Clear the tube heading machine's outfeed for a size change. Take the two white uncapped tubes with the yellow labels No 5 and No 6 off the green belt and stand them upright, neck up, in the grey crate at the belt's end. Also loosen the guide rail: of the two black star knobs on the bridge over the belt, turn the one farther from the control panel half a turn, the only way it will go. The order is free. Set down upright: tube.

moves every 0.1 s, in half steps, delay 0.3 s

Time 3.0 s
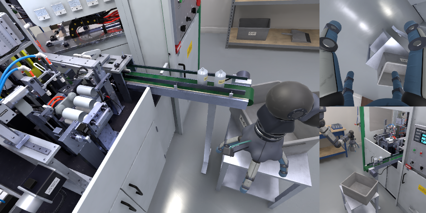C548 R547630304494600498545504589150t500414647i586500647m500586647r414500647e614589306

hold
R497500510500502503500t500504500i496500500m500496500r504500500
R494502528500502507500t500507500i493500500m500493500r507500500
R492502547502504511500t500510500i491500500m500491500r510500500
R490502560504506515500t500510500i490500500m500490500r510500500
R489502574504508518500t500508500i490500500m500490500r510500500
R493502590506510522500t500506500i489500500m500489500r510500500
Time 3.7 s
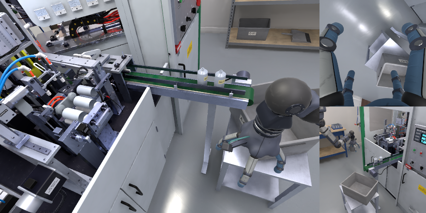C548 R546630308491600498546506589144t500420647i580500647m500580647r420500647e614589308

R497500598509510522500t500505500i490500500m500490500r510500500
R501498598510510523500t500506500i496500500m500496500r504500500
R504494598510512523500t500507500i496500500m500496500r504500500
R513492600513512520500t500500501i493500500m500493500r507500500
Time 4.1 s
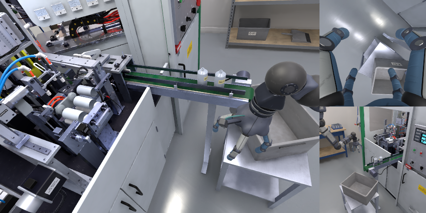C548 R543630326477597503550510586121t500430647i567500647m500567647r433500647e619592312

R517490598516512519500t500510500i476500498m500476498r524500498
R519490597517510520500t500499500i500500499m500500499r500500499
R528488596517510518500t500500499i505500500m500505500r495500500
R531484596517512518500t500498499i512500500m500512500r488500500
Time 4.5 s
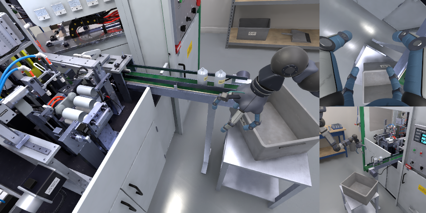C548 R544628347463592513556511582108t500435648i560500647m500560647r440500647e626594317

R535486594518512516500
R539486594519512514500
R541486588520512513500
R540486580519510512500
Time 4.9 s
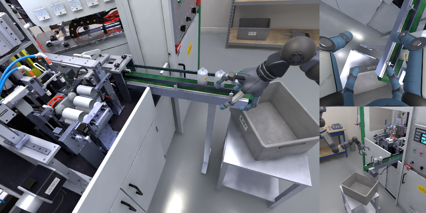C548 R549625368452584527561509579107t500438647i560500647m500560647r440500647e633596319

R537490570516510509500
R532492564514510508500
R526496552514508505500
R522500547512506504500
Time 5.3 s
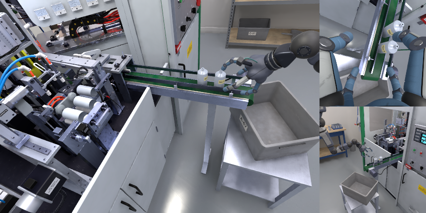C548 R557622386448574542566505575108t500438647i562500646m500562646r438500646e639597320

R512506537509504504500
R504510528506504502500
R498508516
hold
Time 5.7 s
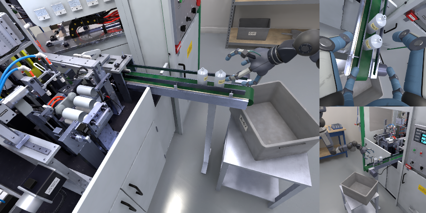C548 R562621398447568551570501571108t500438647i562500646m500562646r438500646e641597321

R502502501
hold
hold
R494506505
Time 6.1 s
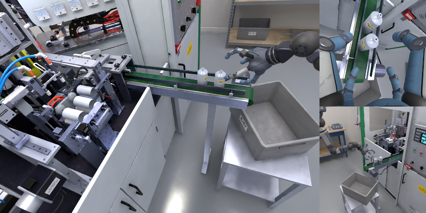C548 R562623401448567553571500571108t500438647i562500646m500562646r438500646e641597322

R486518512
R479528522
R474534525
R472534527
R475532524
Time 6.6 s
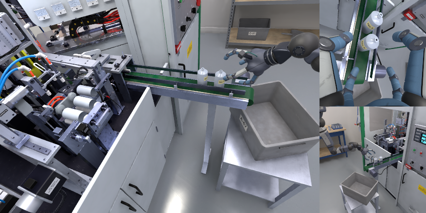C548 R561625402448567553571500570108t500438647i562500646m500562646r438500646e640597322

R479528522
R484524518
R486518515
R490514510
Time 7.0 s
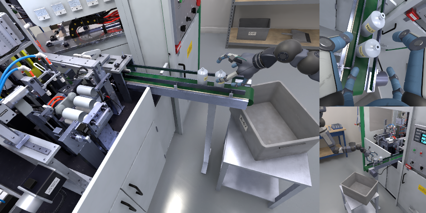C548 R555632407448567553571500570108t500438647i562500646m500562646r438500646e635595327

R494508505
hold
R500502500
hold
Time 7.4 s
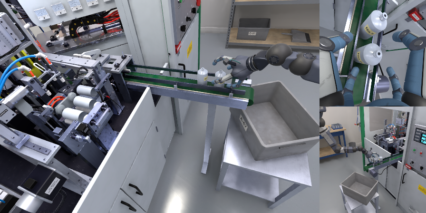C548 R552636411448567553571500570108t500438647i562500646m500562646r438500646e632593330

Rt500503500i499500500m500499500
Rt500523500i495500500m500485500
Rm500491502
Rt500520500m500492502
Rt500513499m500492502
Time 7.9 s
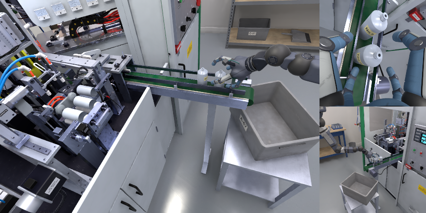C548 R552637411448567553571500570107t500439646i562500646m500562646r438500646e632593330

Rt500508500m500490501
Rm500490501
Rm500489500
Rm500489500
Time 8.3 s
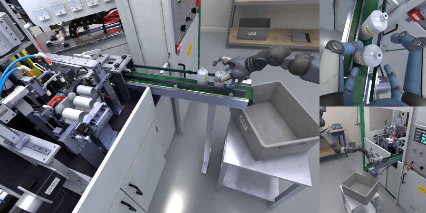C548 R552637411448567553571500571070t500464647i557500646m500550648r438500646e632593330

Rm500489499
Rm500489499
Rm500489498
Rm500489498
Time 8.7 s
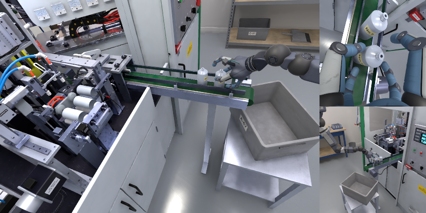C548 R552637411448567553571500570053t500469647i557500646m500537649r438500646e632593330

Rm500489498
R500488500t500503499m500489498
R500470500t500506498m500488497
R505452496t500508496m500487495
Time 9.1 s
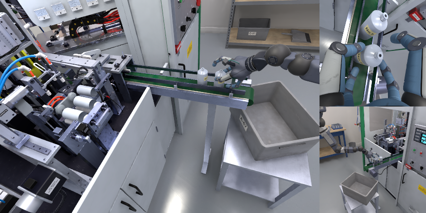C548 R552637411448567553571500570044t500467647i557500646m500527648r438500646e632593330

R515440494t500511495m500485493
R537438488500504500500t500513495m500485493
R560440483500508500500
R581452486500510500500
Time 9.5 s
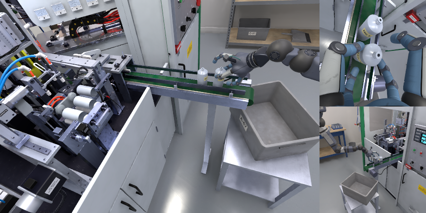C548 R552631411448567553571500571042t500466647i557500646m500524648r438500646e632593330

R594466498500514500500t500502501m500495498
R598480506500518500500t500503501m500492497
R596492509500520500500t500505501m500489495
R587504511500518500500t500508499m501486494
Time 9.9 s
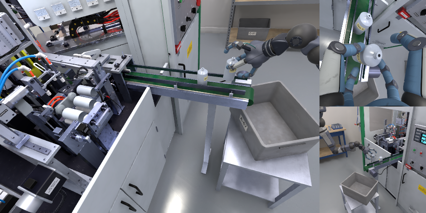C548 R564618408450567555574500567040t500467646i557500646m500523648r438500646e639596326

R579512512500516500500t500511497m501485493
R568514513500516500500t500513495
R557512511500514500500
R548512509501512498500
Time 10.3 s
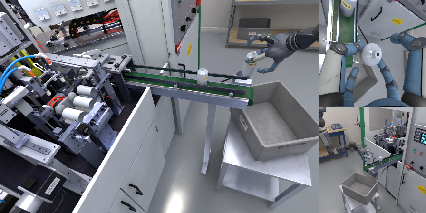C548 R585616409457567561582500557041t500465649i557500646m500522647r438500646e647598320

R540510507501510498500
R525506506500506500500
R512504504
hold
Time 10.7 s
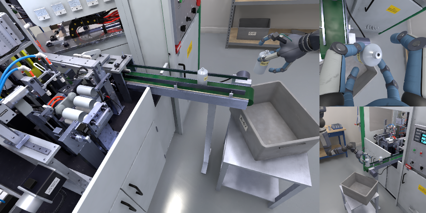C548 R598619412464567565588500548040t500467648i557500646m500523647r438500646e650599315

hold
hold
R500504500
R500514500e500514500
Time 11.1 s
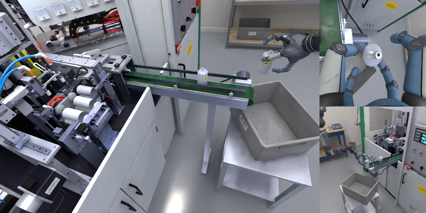C548 R601620412466567566589500546040t500467648i557500646m500523647r438500646e651599314

R500528500e499532502
R500542500e499542502
R500550500e501542498
R500550500e501542498
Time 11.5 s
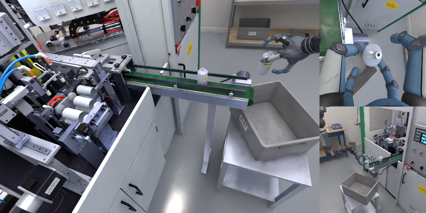C548 R601622412466567566589500546040t500467648i557500646m500523647r438500646e651600314

R500546500e501542498
R500542500e500542500
R501540498e500542500
R500540500e500542500
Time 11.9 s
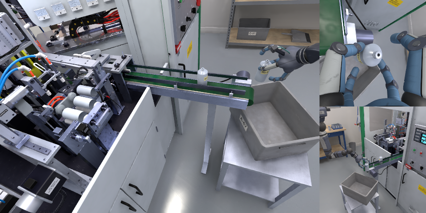C548 R601633412466567566589500546040t500467648i557500646m500523647r438500646e651609314

R500542500e499542502
R500542500e499542502
R500540500e499542502
R500536500e499542502
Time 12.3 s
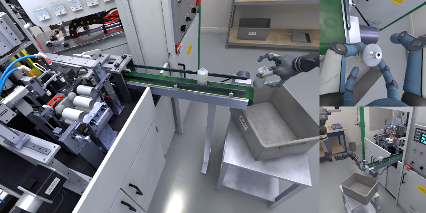C548 R601642412466567566589500546040t500467648i557500646m500523647r438500646e652618314

R500526500e498538503
hold
hold
hold
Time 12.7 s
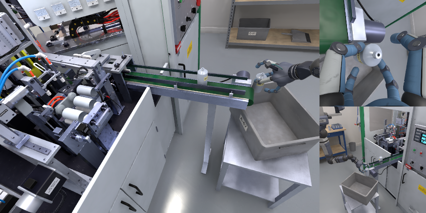C548 R601650412466567566589500546040t500467648i557500646m500523647r438500646e651628314

hold
hold
R512514501500504500500
R524530505500506500500
R537548508500508500500
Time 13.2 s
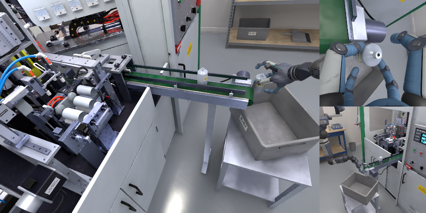C548 R601651412466567566589500546040t500467648i557500646m500523647r438500646e651630314

R543560510500510500500
R543576510500512500500
R539590512501512498500
R534598511501510498500
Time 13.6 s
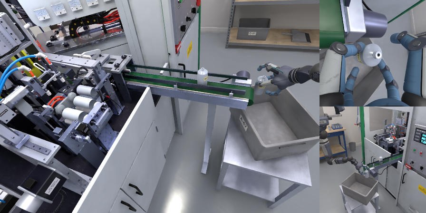C548 R605656414468567567591500542040t500467648i557500646m500523647r438500646e653630312

R531600508500508500500
R530602510500508500500
R527602510500508500500
R527596510500508500500
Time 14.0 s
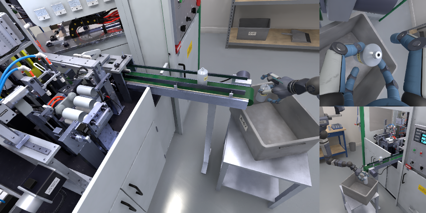C548 R614675416474567570594500535040t500467648i557500646m500523647r438500646e654630310

R526590509500506500500
R520578507500504500500
R512564504498504499500
R506550502
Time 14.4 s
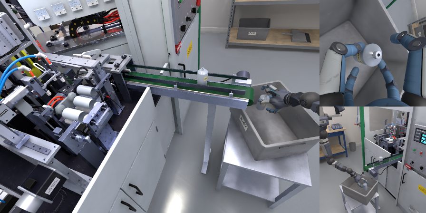C548 R620697418478567571596500529040t500467648i557500646m500523647r438500646e653630314

R502540501
R502532501
R500524500500500500500
R500516500
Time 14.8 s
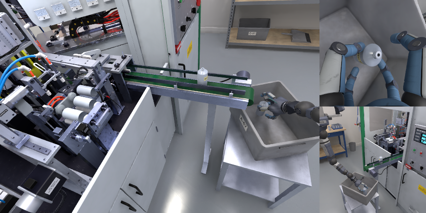C548 R623711419480567571596500527039t500467648i557500646m500523647r438500646e650629323

R500510500
R501506498
hold
hold
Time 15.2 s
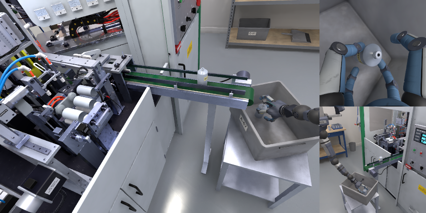C548 R623717420480567572596500527039t500467648i557500646m500523647r438500646e649628329

Rt500485499m500507499r497500500
Rt500483499
Rt500482499m499507499
Rt500493500m499509500
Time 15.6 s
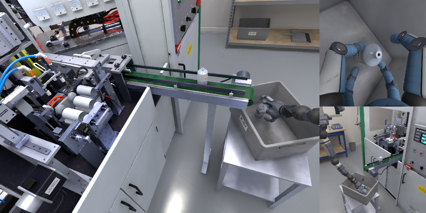C548 R623717420480567572596500527040t500467647i557500646m501523647r438500646e649627330

Rt500503500m499511500
Rt500507500m500512501
Rt500506500m500510501
hold
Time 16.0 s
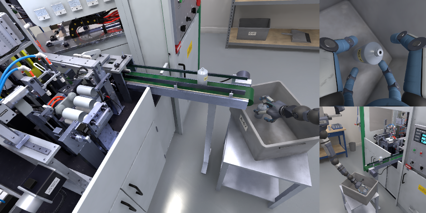C548 R624717419480567571596500527066t500449647i557500646m500531646r436500646e649627330

Rt500502500
hold
hold
R501494496
R502488491
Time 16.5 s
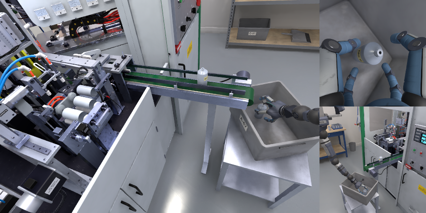C548 R624717419480567571596500527070t500457647i557500646m500543647r436500646e649627330

R504480481
R505470476
R504458471
R500444470500498500500
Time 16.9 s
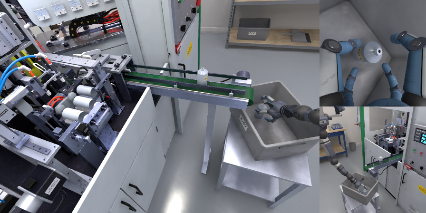C548 R624716418480567571596500527070t500457647i557500646m500543647r436500646e649628327

R488426476502494501500
R475414484503492500500
R466406489503490500500
R463402490502490501500
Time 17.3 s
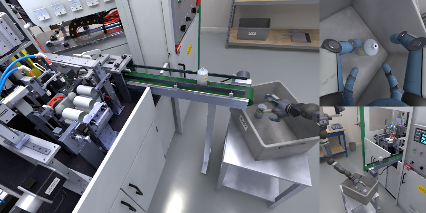C548 R624705412479568571596500528070t500457647i557500646m500543647r436500646e653630313

R466402489502490501500
R464402491500490500500
R464402491500490500500
R463402490502490501500
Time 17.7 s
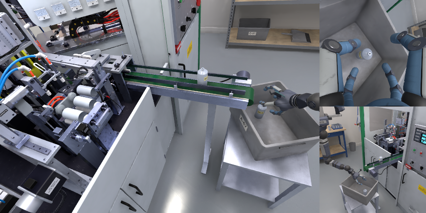C548 R617684409474567570594500534070t500457647i557500646m500543647r436500646e656630304

R460404490502488501500
R455408494502488501500
R442414497502486501500
R430422500502484501500
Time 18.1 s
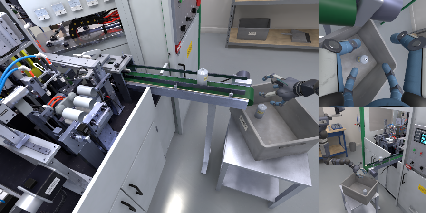C548 R609663406469566568591500542070t500457647i557500646m500543647r436500646e657630303

R421432505500482500500
R412440507500482500500
R408446506502482501500
R406452505502484501500
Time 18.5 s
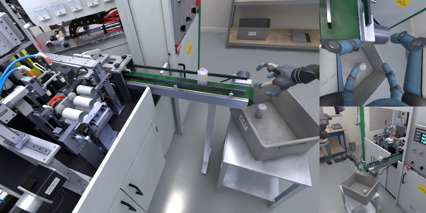C548 R596645405461565565586500551070t500457647i557500646m500543647r436500646e653630310

R405456506502484501500e437482550
R404458508502484501500e431478545
R408464506500486500500
R418472509502488501500
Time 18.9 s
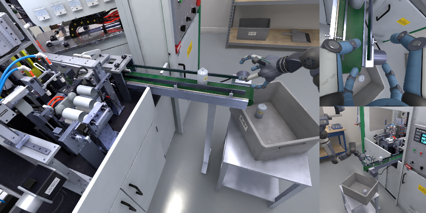C548 R577634407453565560579500562070t500457647i557500646m500543647r436500646e643628322

R424478508502490501500e463478532
R431482505500492503500e470480530
R444484505500492503500e472482524
R450488500
